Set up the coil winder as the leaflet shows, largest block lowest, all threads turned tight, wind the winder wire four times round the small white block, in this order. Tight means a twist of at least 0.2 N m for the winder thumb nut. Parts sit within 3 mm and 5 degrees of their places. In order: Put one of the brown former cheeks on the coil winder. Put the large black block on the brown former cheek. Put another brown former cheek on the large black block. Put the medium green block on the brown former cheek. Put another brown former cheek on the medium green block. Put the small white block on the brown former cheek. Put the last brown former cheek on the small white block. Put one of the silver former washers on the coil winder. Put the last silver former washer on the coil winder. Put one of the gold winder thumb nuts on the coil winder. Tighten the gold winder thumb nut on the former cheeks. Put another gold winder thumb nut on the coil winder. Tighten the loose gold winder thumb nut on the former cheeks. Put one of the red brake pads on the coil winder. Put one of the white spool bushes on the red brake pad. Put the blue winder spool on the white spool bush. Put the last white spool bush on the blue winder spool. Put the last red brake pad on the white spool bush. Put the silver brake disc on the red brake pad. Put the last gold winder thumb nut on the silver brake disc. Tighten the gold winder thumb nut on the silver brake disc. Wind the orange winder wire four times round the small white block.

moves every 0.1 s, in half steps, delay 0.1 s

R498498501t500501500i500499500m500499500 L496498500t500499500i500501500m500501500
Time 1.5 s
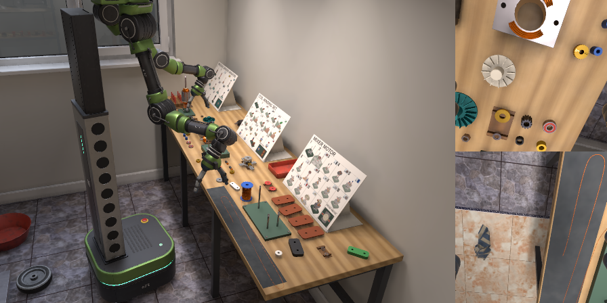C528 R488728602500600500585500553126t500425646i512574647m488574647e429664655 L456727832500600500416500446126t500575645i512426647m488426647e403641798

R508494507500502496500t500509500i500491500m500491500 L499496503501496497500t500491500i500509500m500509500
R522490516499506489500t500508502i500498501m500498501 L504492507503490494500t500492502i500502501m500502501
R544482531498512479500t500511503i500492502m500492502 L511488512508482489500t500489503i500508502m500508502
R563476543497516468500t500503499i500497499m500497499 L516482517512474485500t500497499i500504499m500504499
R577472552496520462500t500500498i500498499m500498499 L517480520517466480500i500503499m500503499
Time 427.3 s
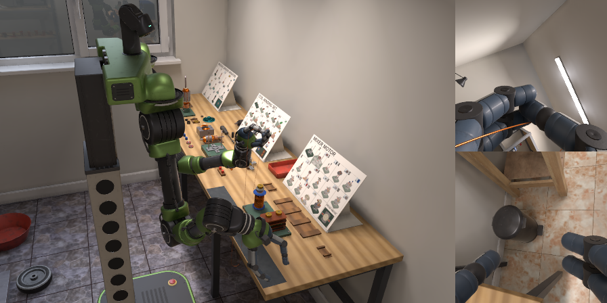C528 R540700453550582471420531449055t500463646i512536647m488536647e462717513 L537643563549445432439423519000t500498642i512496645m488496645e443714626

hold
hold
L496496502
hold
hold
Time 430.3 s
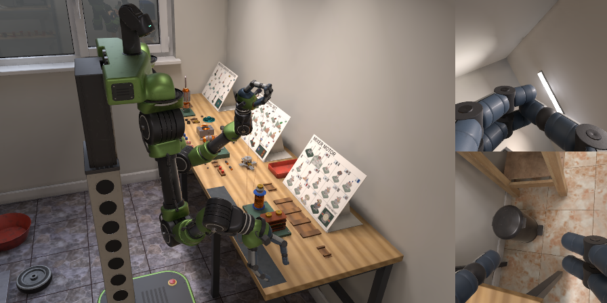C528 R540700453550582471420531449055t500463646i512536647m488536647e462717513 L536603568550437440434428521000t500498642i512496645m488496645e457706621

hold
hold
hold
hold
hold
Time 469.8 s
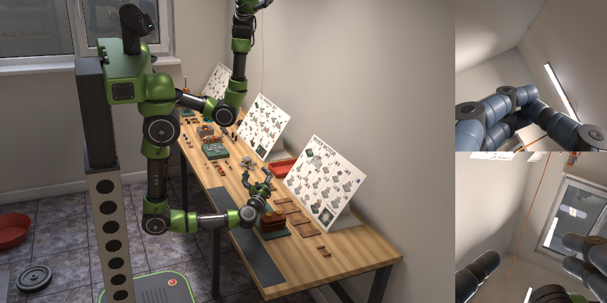C528 R535708599488480597407537496055t500463646i512535647m488535647e440719532 L533526578551456426439421505000t500500643i512497645m488498645e502649621

R511484542
R509478565
R504478577
R496480574
R492484563
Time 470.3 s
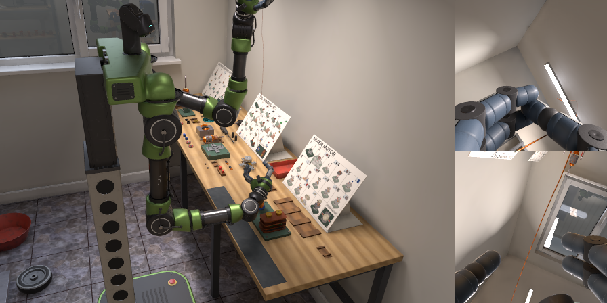C528 R537706609488480597407537496055t500463646i512535647m488535647e443720532 L533526578551456426439421505000t500500643i512497645m488498645e502649621

R492490540
hold
hold
Rt500504500i500495500m500496500
Rt500505500m500495500
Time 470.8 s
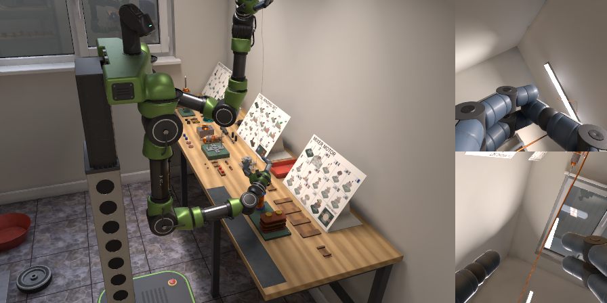C528 R536704616488480597407537496055t500463646i512535647m488535647e445720532 L533526578551456426439421505000t500500643i512497645m488498645e502649621

Rt500505500i500495500m500495500
Rt500505500i500494500m500495500
Rt500505500i500494500m500495500
Rt500506500i500494500m500495500
Rt500506500i500494500m500495500
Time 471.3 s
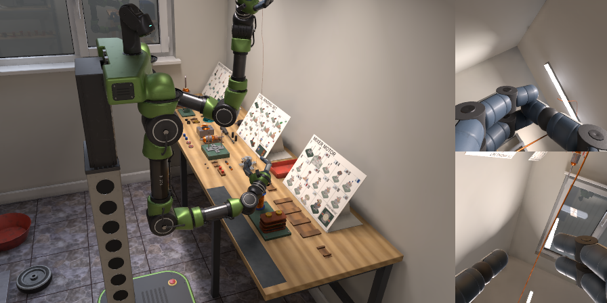C528 R536704616488480597407537496040t500471646i512527647m488528647e445720532 L533526579551456426439421505000t500500643i512497645m488498645e502649621

Rt500506500i500494500m500495500
Rt500506500i500494500m500495500
Rt500506500i500494500m500495500
Rt500506500i500494500m500495500
Rt500506500i500494500m500495500
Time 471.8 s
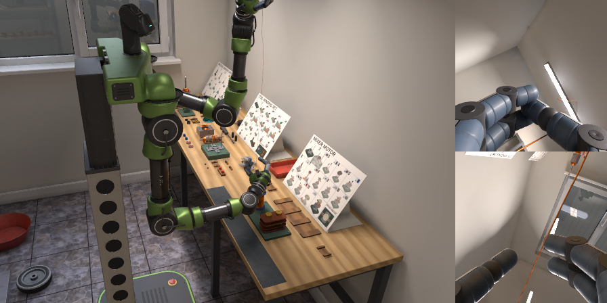C528 R536704616488480597407537496023t500480646i512519647m488521647e445720532 L533526579551456426439421505000t500500643i512497645m488498645e502649621

Rt500506500i500494500m500495500
Rt500506500i500494500m500495500
Rt500506500i500494500m500495500
Rt500506500i500494500m500495500
Rt500506500i500494500m500495500
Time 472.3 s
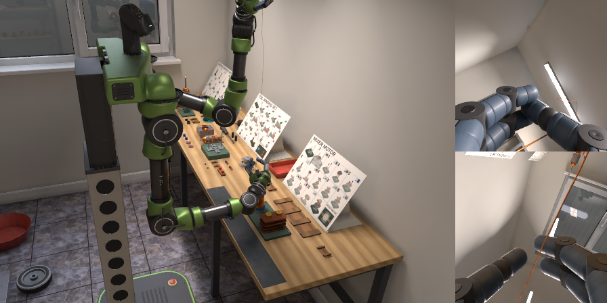C528 R536704616488480597407537496007t500489646i512510647m488514647e445720532 L533526579551456426439421505000t500500643i512497645m488498645e502649621

Rt500505500i500494500m500495500
Rm500494500
Ri500498499m500494500
Rt500502499i500498499m500499499
Rt500505498i500496498m500497499
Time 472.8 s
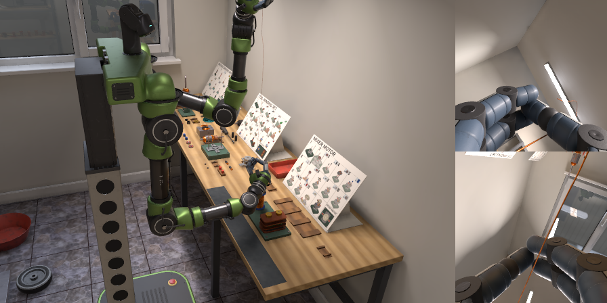C528 R536704616488480597407537496000t500494646i512505647m488507647e445720532 L533526579551456426439421505000t500500643i512497645m488498645e502649621

Rt500510495i500492496m500494497
Rt500520489i500484492m500486493
Rt500512494i500489495m500491496
Rt500506497i500494497m500496498
Rt500499500i500499499m500502500
Rt500498501i500499500m500502501
Rt500500499m500501500
R499500494497500499500t500500499i500498499 L497496499
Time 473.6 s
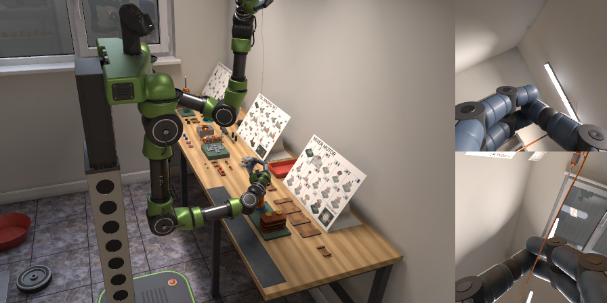C528 R536704616488480597407537496000t500497644i512504646m488506646e445720532 L533526579551456426439421505000t500500643i512497645m488498645e502649621

R498502479t500501499 L503494496501500497500
R498506458494502497500 L510494493
R496510441493502495500m500499500 L515494490503498496500
R495514430489502492500t500505498i500494498m500497499 L520500487503498496500
R492516425489500492500t500513494i500488495m500490496 L520504487504498495500
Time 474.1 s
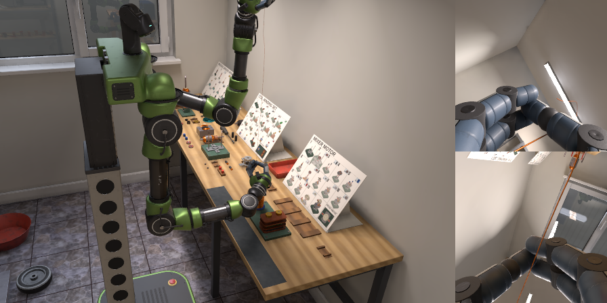C528 R536705610489483598408538496000t500496644i512504646m488506646e443720532 L535525577551456426439421505000t500500643i512497645m488498645e502648621

R490522424489500492500t500520488i500482491m500485492 L522512486
R488528425489500492500t500520489i500482491 L522520486503498496500
R483534430491498491500 L522528486503496496500
R481538433491494491500 L520534487504496495500
R476544438490490494500 L520538487
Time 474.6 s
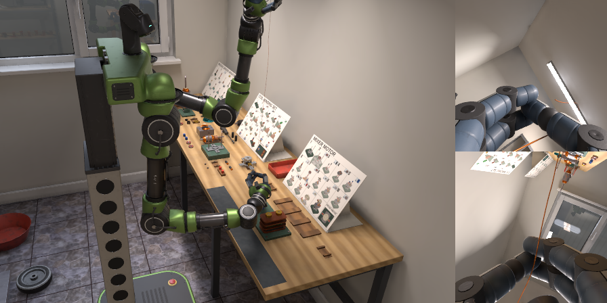C528 R535710595489491599410543493000t500500643i512501646m488503644e439719533 L540528574551456426436423502000t500500643i512497645m488498645e501649619

R477548442488486495500 L520546487504498498500
R485548445487484493500 L527550486504498498500
R497544447487482493500 L529550482504498495500
R520528456 L533540481506498495500
R541506471496494500500 L532520479505498493500
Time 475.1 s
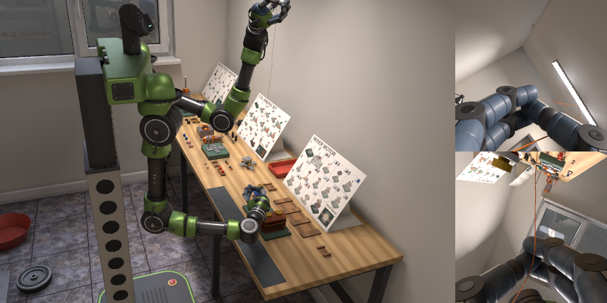C528 R531720583480499598413546483000t500500643i512501646m488503644e441719535 L546537571551457426435424499000t500500643i512497645m488498645e499656619

R560486489499502503500 L529500482504496495500
R568474500500506504500 L524488485504498495500
R571472510500508504500 L520488487504498495500
R573474514498506505500 L520492487503498496500
R575482517497502506500 L522500486503496496500
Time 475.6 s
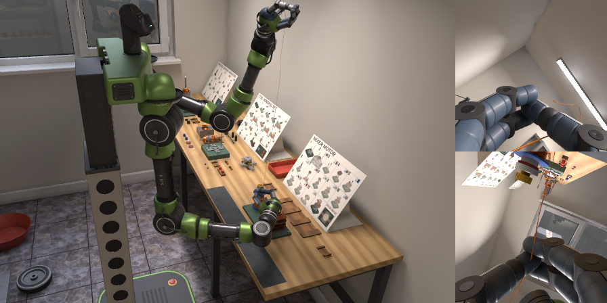C528 R542719580480501598412544481000t500500643i512501646m488503644e453720533 L552539567551458425432427495000t500500643i512497645m488498645e500654618

R577490518494498505500 L522506486503496496500
R578502520492498506500 L524516485504498495500
R576510521492498506500 L524524485504498495500
R573518523490498507500 L524534485504498495500
R572522521488498507500 L522542486
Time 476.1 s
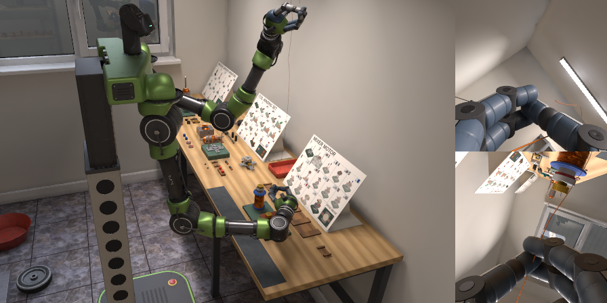C528 R558718583479503598410539480000t500500643i512502646m488503644e468718532 L558541564551458425430429492000t500500643i512497645m488498645e500652617

R570526517484498508500 L522550486503498496500
R569530516481498510500 L522556486503498496500
R567536512480498513500 L522564486504498495500
R566540510478498514500 L522570486
R562546506476498515500 L522578486504498495500
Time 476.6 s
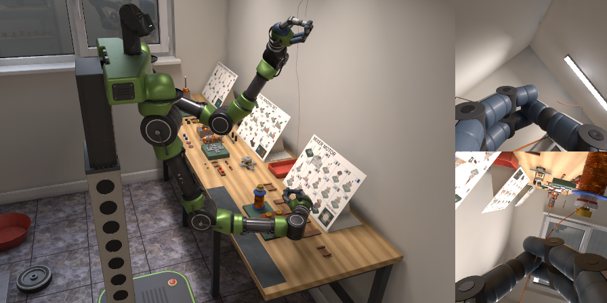C528 R573724587476511597408531474000t500500643i512502646m488503644e484713532 L563551561551458425429431490000t500500643i512497645m488498645e498657616

R555552501474500511500 L524582485504498495500
R540560495474500507500 L526584484504496495500
R527566488475500500500 L526580484
R514568484478498496500 L525576483504498495500
R504570478478498493500 L524574485504498495500
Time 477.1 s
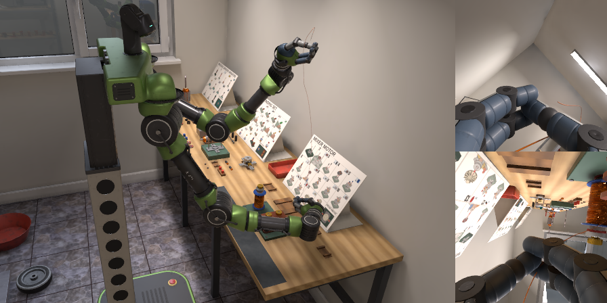C528 R584736586474525593407519469000t500500643i512501646m488503645e497707532 L569568557552459425427433486000t500500643i512497645m488498645e495665616

R497568477480498492500 L522566486
R493558479483498493500 L519558488504498498500
R492542484487498493500 L511542492
hold
L500508500
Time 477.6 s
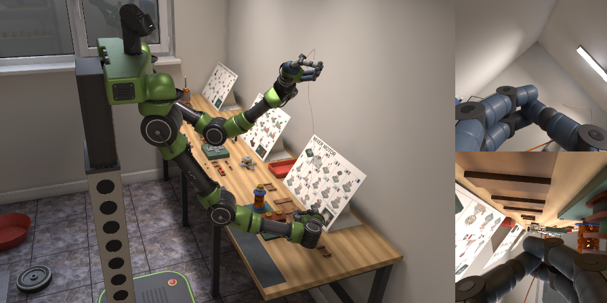C528 R584749582474537589408519465000t500500643i512501646m488503645e500705531 L574581554552459425426435484000t500500643i512497645m488498645e493669616

hold
hold
R498498501
hold
hold
L495498503
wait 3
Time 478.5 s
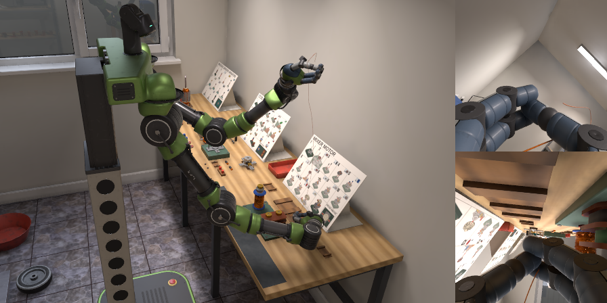C528 R584750581474539589409520465000t500500643i512501646m488503645e500705531 L574583554552460425426435484000t500500643i512497645m488498645e492670616

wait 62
Rt500516490m500487494
Rt500507495i500493495m500495497
Rt500487501i500511500m500512501
Rt500472503i500523501m500520502
Rt500474503i500527501m500526502
Rt500478502
Ri500512500m500511500
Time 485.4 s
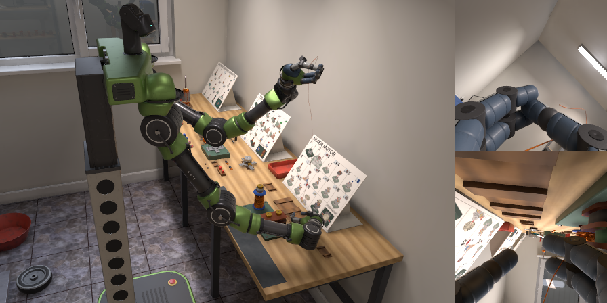C528 R584750581474539589409520465030t500476646i512523647m488524647e500705531 L574583554552460425426435484000t500500643i512497645m488498645e492670616

hold
hold
hold
hold
hold
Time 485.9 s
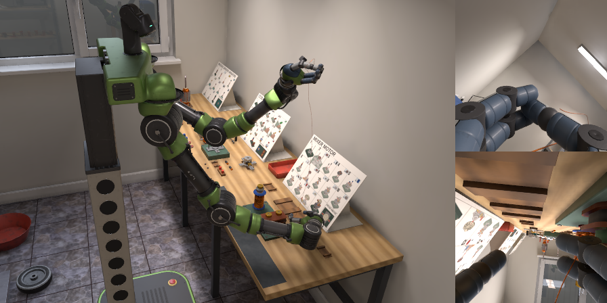C528 R584750581474539589409520465045t500469646i512530647m488531646e500705531 L574583554552460425426435484000t500500643i512497645m488498645e492670616

hold
hold
hold
hold
hold
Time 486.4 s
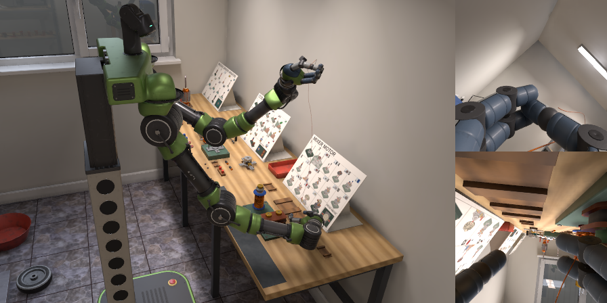C528 R584750581474539589409520465045t500468646i512530647m488531646e500705531 L574583554552460425426435484000t500500643i512497645m488498645e492670616

hold
hold
hold
hold
hold
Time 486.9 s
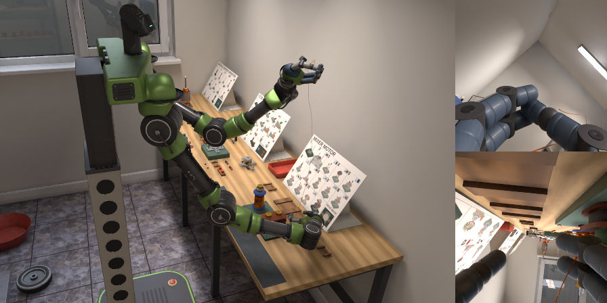C528 R584750581474539589409520465045t500468646i512530647m488531646e500705531 L574583554552460425426435484000t500500643i512497645m488498645e492670616

hold
hold
hold
hold
hold
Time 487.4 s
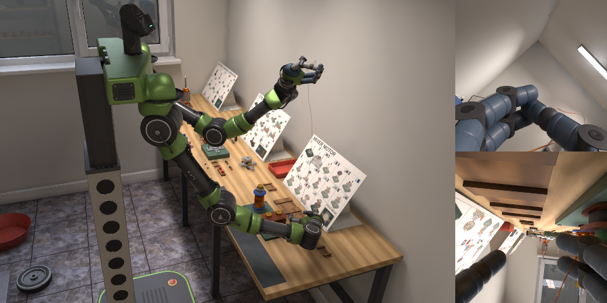C528 R584750581474539589409520465045t500468646i512530647m488531646e500705531 L574583554552460425426435484000t500500643i512497645m488498645e492670616

hold
hold
R497494486t500495500i500505500m500505500
R496490471
R495486460
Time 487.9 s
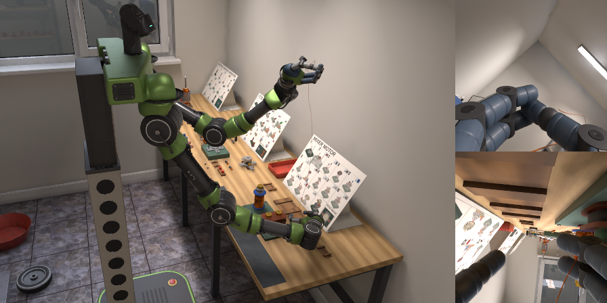C528 R584750580474539589409520465049t500466646i512532647m488533646e500705531 L574583554552460425426435484000t500500643i512497645m488498645e492670616

R495486455
R495486455
R495486460
R496488471
hold
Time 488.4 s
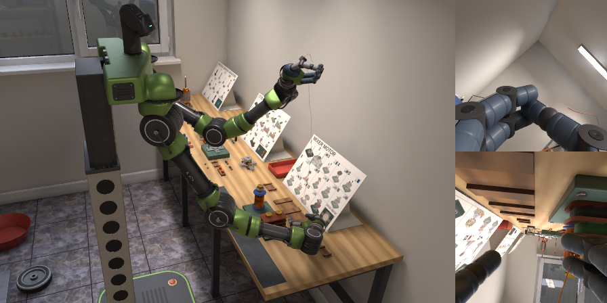C528 R583748572474539589408520465055t500464646i512535647m488536647e499706527 L574583554552460425426435484000t500500643i512497645m488498645e492670616

R497496495
hold
Rm500499500
hold
hold
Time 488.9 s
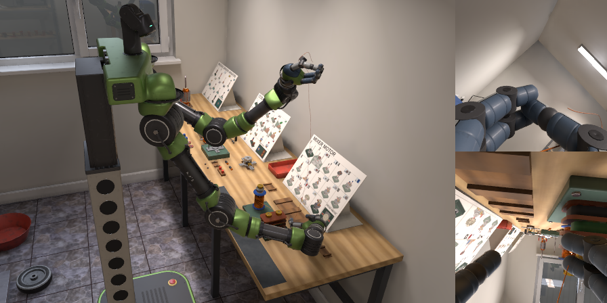C528 R583748570474539589408520465055t500464646i512535647m488536647e499706527 L574583554552460425426435484000t500500643i512497645m488498645e492670616

Rm500499500
hold
hold
Rm500499500
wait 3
R500494487
R504492473
R507492462
